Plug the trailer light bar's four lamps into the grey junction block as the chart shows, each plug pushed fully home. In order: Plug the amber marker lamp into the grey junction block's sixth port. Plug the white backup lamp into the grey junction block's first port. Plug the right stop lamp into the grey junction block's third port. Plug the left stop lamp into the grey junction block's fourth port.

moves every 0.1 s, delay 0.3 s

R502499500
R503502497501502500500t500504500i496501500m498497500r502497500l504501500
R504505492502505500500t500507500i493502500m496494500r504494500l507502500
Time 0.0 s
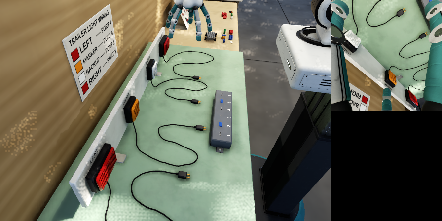C542 R525588468500600500478500402158t500410647i585472647m553573647r447573647l415472647e605469439

R506509487503508499500t500510500i491503500m494492500r506492500l509503500
R507512482505510498500t500510500i491503500m494492500r506492500l509503500
R508515479505512498500t500509500i490503500m494492500r506492500l510503500
R508517477505514498500t500506500i490504500m494491500r506491500l510504500
R509518475505515497500t500505500i490504500m494491500r506491500l510504500
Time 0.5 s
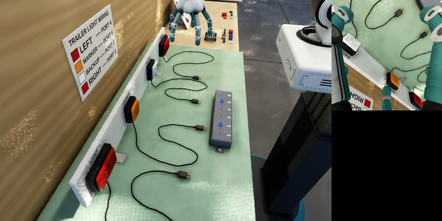C542 R526591464502600504469504405145t500419647i577475647m547565647r453565647l423475647e605469438

R508518475505515496500t500505500i490504500m494491500r506491500l510504500
R508518474506515495500t500506500i490503500m494491500r507491500l510503500
R509519473506515495500t500507500i489503500m493491500r507491500l511503500
R509519472506516495500t500508500i489503500m493491500r507491500l511503500
R508520472506517494500t500509500i489503500m493491500r507491500l511503500
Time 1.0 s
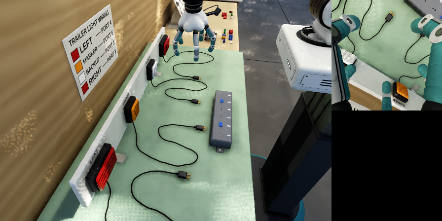C542 R530601451510599513446516418117t500430647i562480647m538552647r462552647l438480647e600471434

R508520472505516493500t500509500i489504500m493491500r507491500l511504500
R507520472505516493500t500509500i489504500m493491500r507491500l511504500
R508520472505516493500t500509500i490504500m494491500r506491500l510504500
R508520472505516493500t500510500i495502500m497495500r503495500l505502500
R507521473504517493500t500510500i496501500m498497500r502497500l504501500
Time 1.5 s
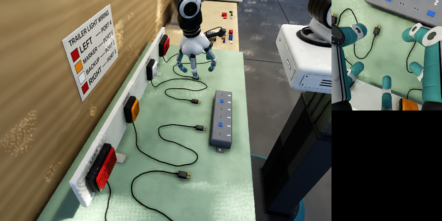C542 R534612435527595519427533440086t500443647i546485647m528539647r472539647l454485647e588477428

R506522473504517493500t500511500
R506523474503516493500t500506500
R506524476503516492500t500502499i497501499m498498499r502498499l503501499
R505526479502517492500t500502500i499500500m499499500r500499500l501500500
R504528480501517492500
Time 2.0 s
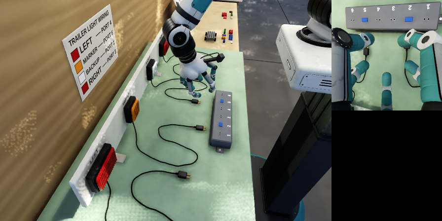C542 R538624419545588517418548469065t500458647i538488647m524532647r476532647l462488647e574488420

R503530483501516492500i501500500l499500500
R502532487500516492500
R502533490499516492500
R502531492499515493500
R501526494499513495500
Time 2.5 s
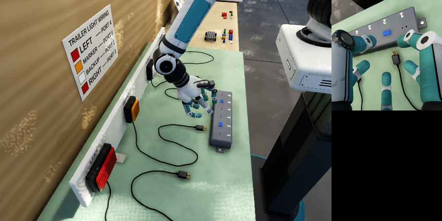C542 R540639407562579504422562497062t500461647i537488647m523531647r477531647l463488647e560504416

R501520496499510496500
R502512498499506498500
hold
R501500501
R501499501500500500500
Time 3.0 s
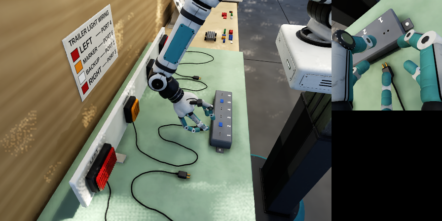C542 R540654403570571487431571513062t500461647i537488647m523531647r476531647l463488647e550522418

hold
hold
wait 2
R502498501
hold
R502499501
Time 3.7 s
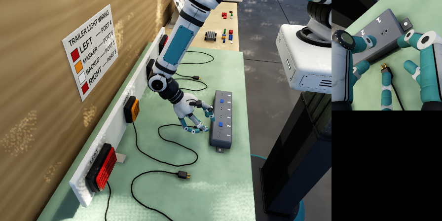C542 R540654403569571486431571514062t500461647i537488647m523531647r476531647l463488647e550523419

hold
hold
R502504506
R502508512
R502510514
R502510513
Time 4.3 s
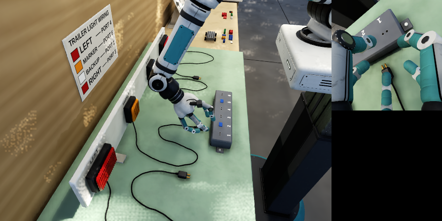C542 R540654403569571486431571514062t500461647i537488647m523531647r477531647l463488647e550523419

R503510513
R503510513
R502510513
R502510513
R502510508
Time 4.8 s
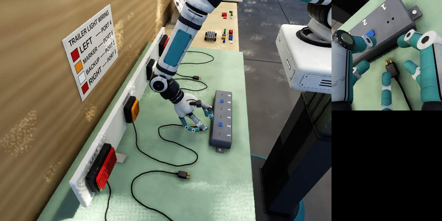C542 R541660410569571486431571514062t500461647i537488647m523531647r477531647l463488647e548527423

R502510503
R502509501
R501507500t500503500i498500500m498498500r502498500l502500500
R500504500t500506500i495501500m496495500r504495500l505501500
R501502501t500509500i492502500m495493500r506493500l508502500
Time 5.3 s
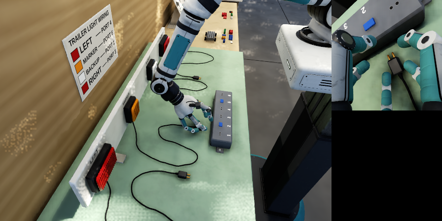C542 R542666414570571486431571514062t500461647i537488647m523531647r476531647l463488647e547532425

Rt500506500i490503500m497495500r504495500l510503500
R501501501t500506500i495502500m497495500r504495500l505502500
Ri495502500m499499500r501499500l505502500
R501501500t500504498i496502498m495495497r505495497l504502498
Rt500508495i489504494m491489493r509489493l511504494
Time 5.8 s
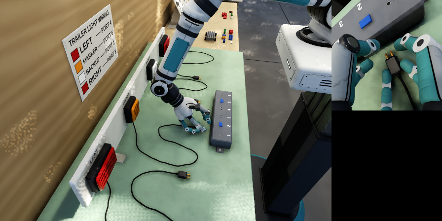C542 R542668414569571486431571514046t500470647i529490647m519525647r481526647l471490647e546534425

R501500501t500501500i499500500m497498499r503498499l501500500
R501500501t500498502m497500501r503500501
Rm497503502r503503502
R501498500m495502501r504502501
R501496501r505501500
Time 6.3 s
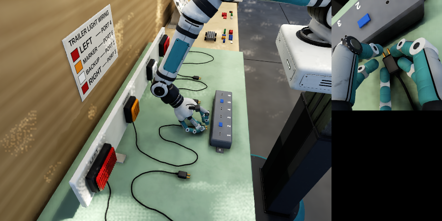C542 R541669414569571486431571514035t500476645i522493644m518519645r482519645l478493644e546535425

R501494501m494501500
R501493501m494500499r506500499
R502493500m494499498r506499498
R502493500m493498498r507499498
R501494501r507498498
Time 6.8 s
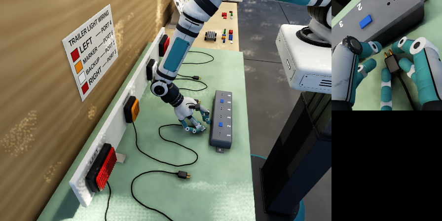C542 R541668414569571486431571514041t500473647i525492646m518523648r482523648l475492646e546534425

Rm493498498r508498498
Rm493498497
Rm492498497r508498497
Rm492498497r509498497
Rm492498497
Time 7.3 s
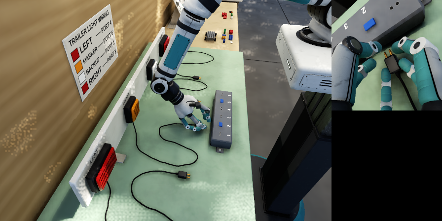C542 R542665414569571486431571514040t500473647i525492646m518523648r482523648l475492646e547531425

Rm491498497r509498497
Rm491498497
R501494500m490498497r510498497e500496500
R501486500e500488500
R501479501m490497497e500481500
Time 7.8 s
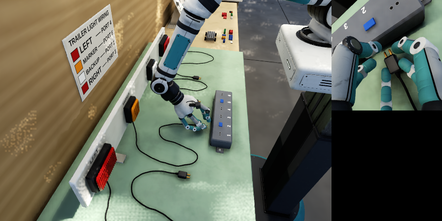C542 R542666414569571486431571514039t500473647i525492646m518522647r482522647l475492646e547531425

R502475501m489497497r511498497e500477500
R501474501e500476500
R501476501m489497496e500478500
R501477501m488497496r512498496e500479500
R501477501e500480500
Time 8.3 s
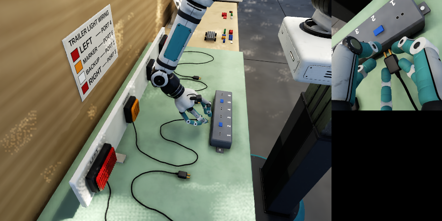C542 R542657414569571486431571514039t500473647i525492646m518522647r483522647l475492646e547523425

R501479500e500481500
R502480500e500482500
R502482501m487498496r513498496e499484500
R501484501e499485500
R501487501e498488500
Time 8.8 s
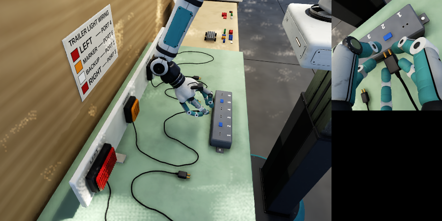C542 R542644414569571486431571514038t500473647i525492646m517522647r483522647l475492646e547511425

hold
Rm486498496r514498496
hold
hold
Rm485498495r515498495
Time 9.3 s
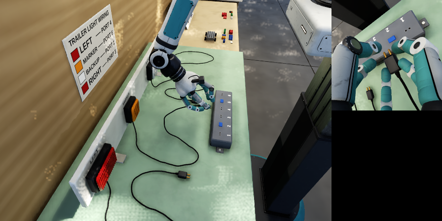C542 R542638414569571486431571514039t500473647i525492646m517522647r483522647l475492646e547504425

hold
hold
R505499507501500504500
R509499514501500508500m484498495r516498495
R514499521502500511500
R517500525503500514500
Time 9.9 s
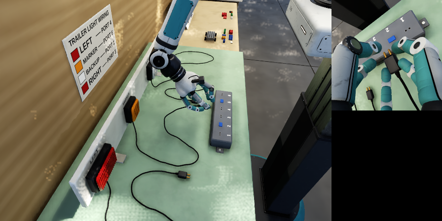C542 R542638414569571486431571514038t500473647i525492646m517522647r483522647l475492646e547504425

R519500527503501516500
R519500529503501517500m483498495r517497495
R519501531504500517500
R519501530504500517500
R519501529504500516500
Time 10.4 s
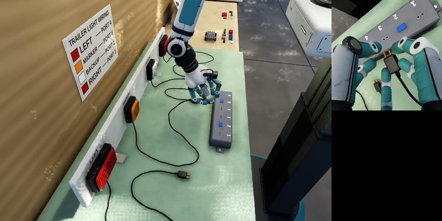C542 R548639425552585489417553517038t500473647i525492646m517522647r483522647l475492646e551490432

R519502529504501516500m482497494r518498494
R518503529503501517500
R518503528503500516500
R518504527504500516500m481497494
R517505524503500516500
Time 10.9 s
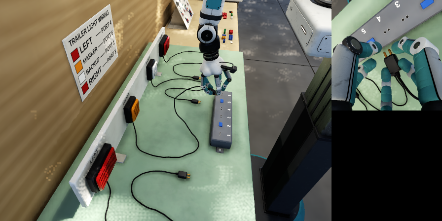C542 R557641441523597495405524521038t500473647i525492646m517522647r483522647l475492646e558479442

R517507520503500515500m481497493
R517510518504501514500r519497493
R517513515504501514500
R516515511503500513500m480497493
R515517506503500512500
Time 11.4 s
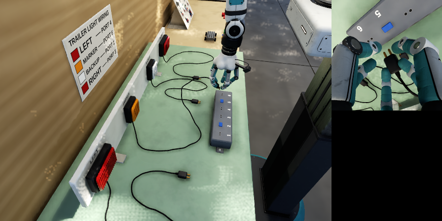C542 R565643454496600499402496522038t500473647i525492646m517522647r483522647l475492646e562480458

R514517502503500510500r519498493
R511513500502500508500
R508509500501500506500r520498493
Rm479498493
hold
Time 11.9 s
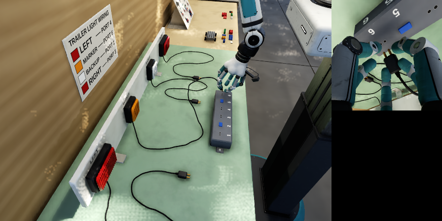C542 R573653460472596506407471521038t500473647i525492646m517522647r483522647l475492646e562497475

hold
hold
Rr521498493
Rm478498492
hold
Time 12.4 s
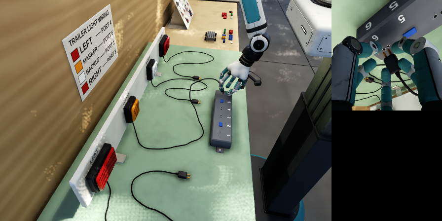C542 R575655460467594507408466521038t500473647i525492646m517522647r483522647l475492646e563503480

R501500500
R499502500
R498504500501501500500r522497492
R498505500
R498504500m477498492
R500503500
R501503500r523497492
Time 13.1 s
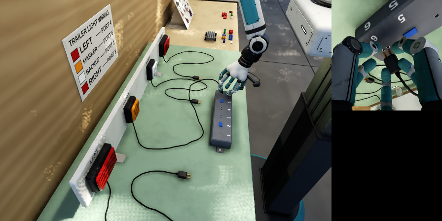C542 R574656461467594508408466521038t500473647i525492646m517522647r483522647l475492646e562504478

R502503500
R503502500
R505501499
R506501499499500498500m476497491
R507501498499500497500r524496491
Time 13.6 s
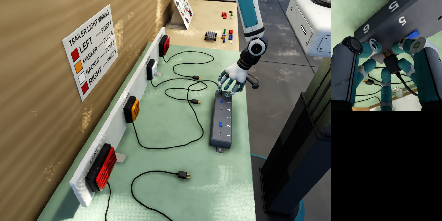C542 R573658461467594508408466521038t500473647i525492646m517522647r483522647l475492646e561506478

R507501498499500496500
R507501498498500494500m476495491r524494491
R507501498498500492500m476494490
R507501498498500491500m476493490r524492490
R506502498498500491500m476492490r524491490
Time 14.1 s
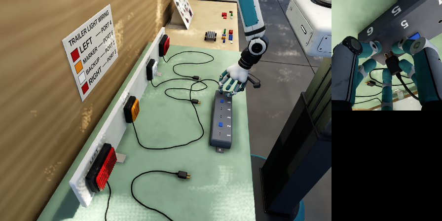C542 R575658460470595507407469522041t500473647i525492646m517525647r483525647l475492646e562505478

Rm476492490r524491489
Rm475491490r525490489
hold
Rm475490489
Rr525490488
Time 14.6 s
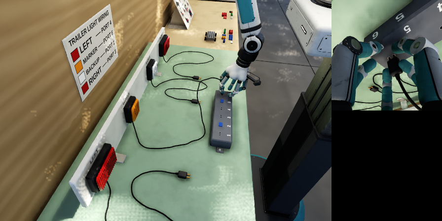C542 R577658460480598505405479522041t500473647i525492646m517524647r483525647l475492646e561501475

Rr525490488
Rr525490488
R503502500m475490489r526489488
R503503500499500498500
R503504499m475490488r526489487
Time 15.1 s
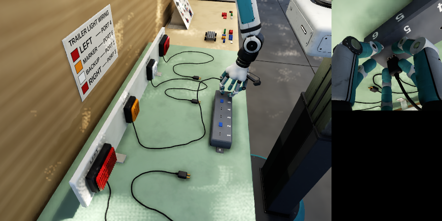C542 R577658460480598505405480522040t500473647i525492646m517523647r483523647l475492646e561501475

R502505499499500498500m474491488
R502505499
R502505500500500497500m474493489r526492488
R502506499m474494489
R502506499499500498500m474495489r526493488
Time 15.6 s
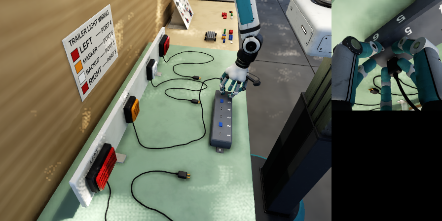C542 R577659460481598504404481523036t500473647i525492646m517520646r483520646l475492646e561502475

R503505500r527494488
R503505500m474496490
R503504499r527494489
R503501499m473496490r527495489
R503499499m473497490r528495489
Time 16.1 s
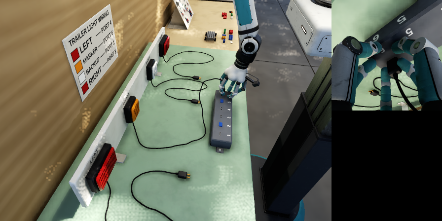C542 R577660460483598504404482522036t500473647i525492646m517520646r483520646l475492646e560502475

R503498499r528495489
R502497499m473497490
R502498500r529495488
Rm473496489
hold
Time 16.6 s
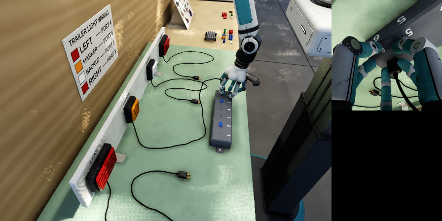C542 R577660460484599504404483523037t500473647i525492646m516521647r483521647l475492646e560502474

Rr529494487
R501500500
R501502500m472496488
R502503499t500497499i503499500m474498488r528496487l497499500
R503502499m474499488r527497487
R504502499t500497500
R504502499t500496500i504499500m476501490r526499488l496499500
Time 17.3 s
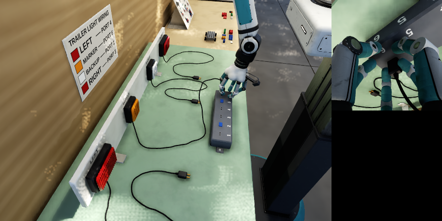C542 R577660460484599504404484523038t500473647i525492646m517522647r483522647l475492646e560502474

R504501499i504499500m477501490r525499489l496499500
R504501499t500495500i505498500m478502491r524500490l495498500
R504501499t500497500i503499500l497499500
R504501499t500495500i505498500m481503493r521501491l495498500
R504501499t500497500
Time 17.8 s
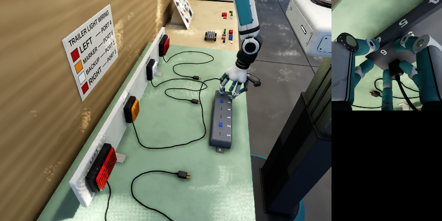C542 R579660459484599504404483523047t500468646i530490646m517527645r483527646l470490646e560503475

R504500499t500495500i506498500m484504494r518501493l494498500
R503500499t500497500i503499500l497499500
R503500499t500495500i505499500m486505495r516502494l495499500
Rt500497500i503499500m486503496r516501495l497499500
Rt500494500i506498500m491504497r511502496l494498500
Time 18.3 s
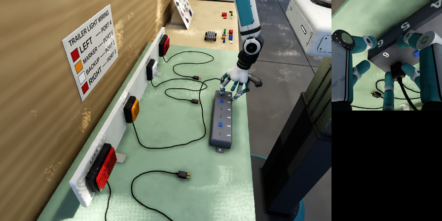C542 R580661459484599504404484523059t500461646i537488646m517533645r483533645l463488646e560504476

Rm492504498r510502497
Ri503499500m494504499r508502498l497499500
Rm495504500r507501499
Rm497504500r506501499
Rm498503500r505501499
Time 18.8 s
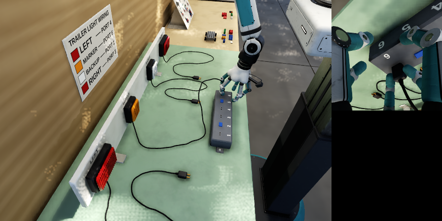C542 R581661459485599503404484523069t500454646i543486646m517537644r482537644l457486646e560504476

Rm499503501r503501500
Rm500503501r502502500
Rm502502501r501502501
Rm502501501r499502501
R499496500500499499500m503500501r498502501
R498488500500499498500m506498500r497501501
R497478501499500496500m506497500r497501501
R494470502498500494500m505497500r495499500
R491466502497500492500r495498500
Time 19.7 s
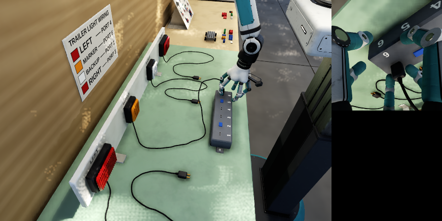C542 R580660459485599503404485522075t500454646i544486646m521541647r480539646l456486646e560503476

R488465502497499490500r496498500
R486467503497500490500t500503500i497501500m498497500r500495500l503501500
R484470503497500490500t500504500i495502500m497496500r502495500l504502500
R483473503497500489500t500504500m497496500l504502500
R482475503497500488500t500504500i496501500m497496500r502497500l504501500
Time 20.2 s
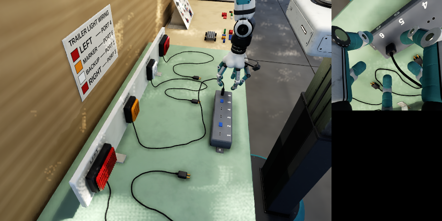C542 R575643460499600499402499522076t500454646i544486646m527537647r474538647l456486646e566481467

R479477503497500488500t500502499m498498499r502498499
R474479501497501488500t500507498i490503497m494491497r507491497l510503497
R469484500498501487500t500502500i499500500m500499500r501499500l501500500
R464488500498501487500t500503500i494502499m496495499r503495499l506502499
R460494499498502487500t500498502i504499502m502504502r497504502l497499502
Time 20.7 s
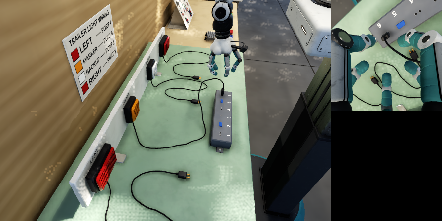C542 R565629461520598494405521522063t500460646i538488646m523532646r477532646l462487646e571468457

R459502499498502487500i503499501m502503501r498503501l497499501
R463513499497502487500
R470525499496502488500
R480537499496501488500
R491546500497501489500
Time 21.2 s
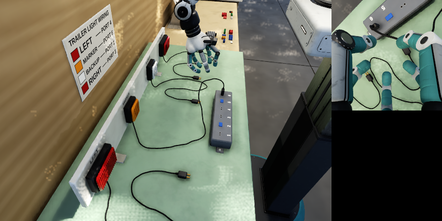C542 R544626460543590489414545523060t500461647i536488647m522531646r478531646l464488647e563477453

R499549499497501491500
R504545495497500491500
R507536492497500492500
R508526489498500494500
R507515491499500496500
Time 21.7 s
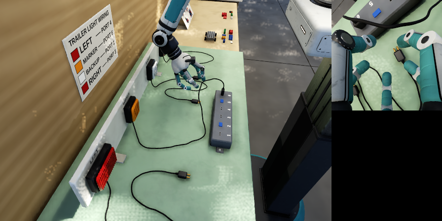C542 R537648459561577482426564521062t500461647i537488647m523532646r477531646l463488647e550509455

R504506496
hold
hold
R502505504
R503511507
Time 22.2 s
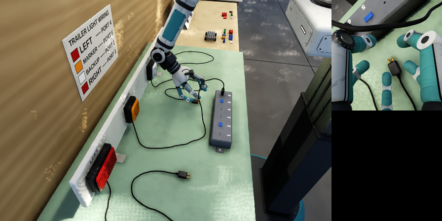C542 R540658455568570480432571520062t500461647i537488647m523532646r477531646l463488647e547526453

R503513509
R503513508
R503512505
R502510502
R501508501
